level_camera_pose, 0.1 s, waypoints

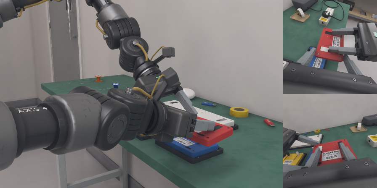R 119 216 617, 73 28 62, 64 1 -76, 63. L 86 223 663, 52 65 -56, -76 4 -65, 90. Camera 323, 0 24 97, 100 0 0
R530554404573528562564501424063 L522556416552565444424504435090

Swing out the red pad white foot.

R532554406573528562564501423063 L522555416552564444424504435080
